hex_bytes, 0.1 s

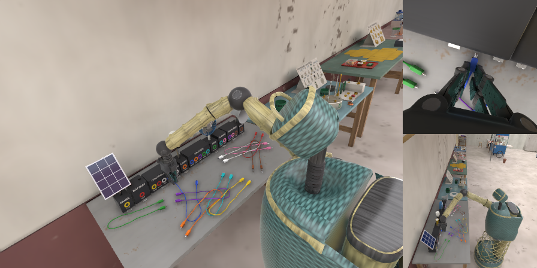R -301 921 1017, 1 100 1, 75 -1 66, 12. Base. Camera 976, -7 52 85, 99 14 0

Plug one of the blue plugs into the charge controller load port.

80F80E7E8800800800FF9800800800
